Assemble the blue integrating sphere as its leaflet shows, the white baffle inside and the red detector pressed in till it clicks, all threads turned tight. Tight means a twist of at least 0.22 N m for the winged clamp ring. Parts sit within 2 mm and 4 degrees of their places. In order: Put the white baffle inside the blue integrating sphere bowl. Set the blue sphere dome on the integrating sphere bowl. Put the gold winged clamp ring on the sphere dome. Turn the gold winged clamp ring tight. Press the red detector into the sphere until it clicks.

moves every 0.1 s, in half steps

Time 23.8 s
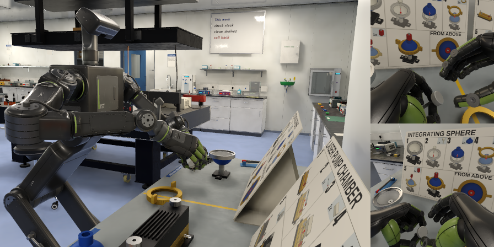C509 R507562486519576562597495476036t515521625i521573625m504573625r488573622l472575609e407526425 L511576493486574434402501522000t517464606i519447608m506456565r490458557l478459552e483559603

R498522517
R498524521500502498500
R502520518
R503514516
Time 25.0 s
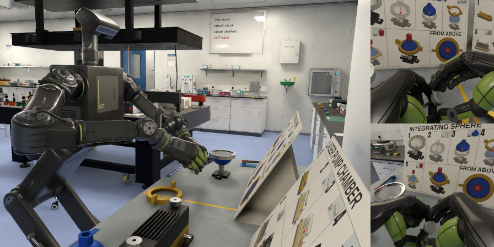C509 R508569491521576561597494475031t515523625i521570625m504569625r488570622l472572609e409531427 L511576493486574435402501522000t517464606i519447608m506456565r490458557l478459552e483559603

Rm500495500r500495500l500495500
Rt500505500i500495500m500495500r500495500l500495500 L498496502t501497499i500503498
Rt500505500i500501500 Lr500500501
Rt500502500i500499500m500499500r500494500l500493500
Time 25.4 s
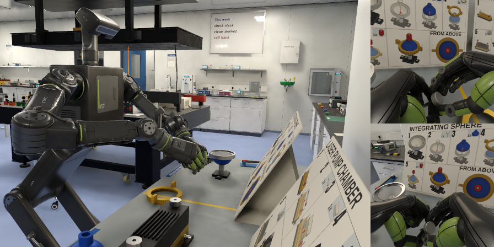C509 R508569491521576561597493475020t515528625i521564625m504563626r488563622l472565610e409531427 L511576493486574434402501522000t517464606i519447608m506456565r490458558l478459552e483559604

Rt500507498i500495499m500499499 Lm500500501
Rt501511497i500492498m500498499
Rt501509497i500494498m500498499
Ri499492498m500496499r500497500l500498500 Lt501496499
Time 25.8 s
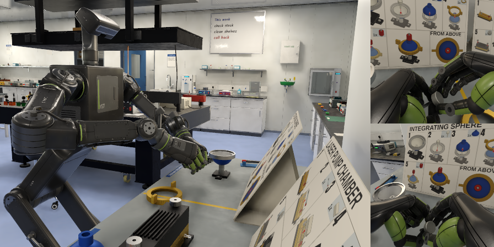C509 R508569491521576561597493475017t515530624i522563625m504563625r488559622l472560609e409531427 L511576493486574434402501522000t517464606i519447608m506456565r490458558l478459553e483559604

Lm500500499
Lr500499499
Lt501496498
hold
Ri500493498m500498499
R497498503
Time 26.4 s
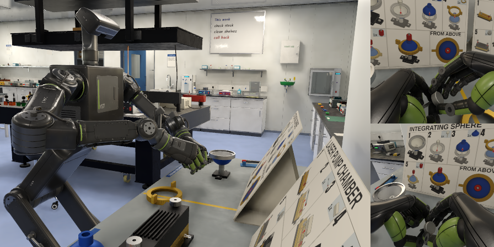C509 R508569491521576561597493475017t515530624i521563626m504562625r488556622l472558609e409531427 L511576493486574434402501522000t517464606i519447608m506456565r490457557l479459552e483559604

hold
R497500503
hold
hold
hold
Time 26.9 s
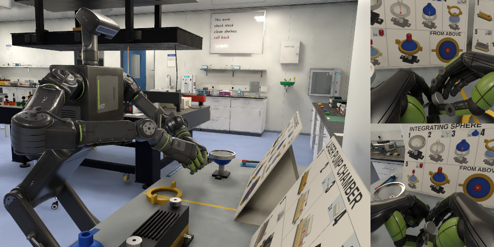C509 R508569491521576561597493475017t515530624i521563626m504562625r488556622l472558609e409531427 L511576493486574434402501522000t517464606i519447608m506456565r490457557l479459552e483559604

Lt500498499i500501499
Lt500499500i500501500
Lt500502500i500498500
Lt500504500i499496500
Lt500509500i498488499m500500502r500500502l500500502
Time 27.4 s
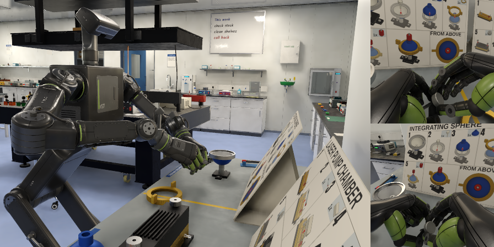C509 R508569491521576561597493475017t515530624i521562626m504562625r488556622l472558609e409531427 L511576493486574434402501522001t517467607i519445608m506456565r490457557l479459552e483559604

Lt501508500i499490500r500502504l500500503
Lt501508501m500501507r500500504l500500503
Lt501505500m500500506r500499503l501502503
Lm500500506r500500503l501502503
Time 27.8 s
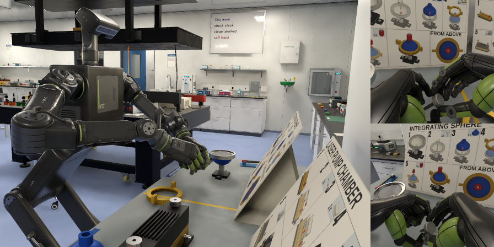C509 R508569491521576562597494475017t515530624i521562626m504562625r488556622l472558609e409531427 L511576493486574434402501522015t517476607i518435608m506457571r490458562l478460556e483559604

Lt501501499l501501503
Lt501499499l500500502
Lm500500501r500501501
Lt501499500r500501501l500500501
R497490497 L499496504t501499500r500501501
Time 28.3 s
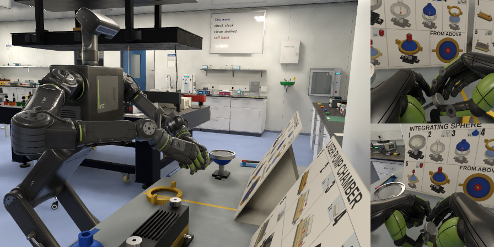C509 R508569491521576561597494475017t515530624i521562626m504562625r488556622l472558609e409531427 L511576493486574434402501522014t517475606i518435608m506457574r490459565l479461559e483559604

R493474487498500500500 L501494512t501498500r500501501
R494456483490500502500 L502484528502500500500t500498500r500500501
R499442486482498504500 L502468549504500499500t500497500
R507436505477498507500 L504452567508500498500
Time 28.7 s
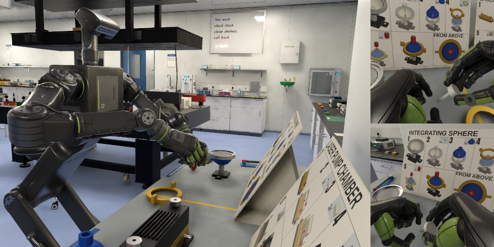C509 R507561487520580556597493476017t515530624i521562626m504562625r488556622l472558609e409527426 L511572498486575435402501522012t518473606i518435608m506457574r490460566l479461560e484558608

R518440525475498507500 L502442577516502497500e531456549
R527450541473498508500 L503436581522502495500e536442545
R533462550473498508500 L504436583525502495500
R537474556475500507500 L504438583525504495500
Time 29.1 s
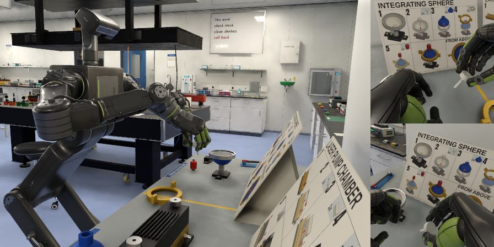C509 R513551494513591540597495478017t515530624i521562626m504562625r488556622l472558609e425524430 L513560515489584447402501522011t518472606i518435608m506457574r490460566l479461560e490547618

R539484557475500507500 L504444585523504495500
R539490559475498507500 L505454591523502495500
R538494561475498505500 L507466597525502495500
R538496561475498505500 L507474599525502495500
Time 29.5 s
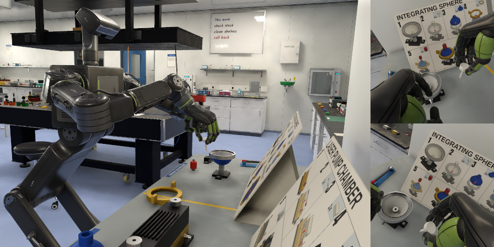C509 R522550505508597523598497480017t515530624i521562626m504562625r488556622l472558609e445520442 L515551535492592462403501524011t518472606i518435608m506457574r490460566l479461560e493538630

R537496559475498507500 L507482601523502495500e488458568
R539496559475498507500 L509488600523502495500
R539496559475498505500 L509488598525502495500
R537502558480500504500t500508499i499492498m501497499 L509488596525502495500
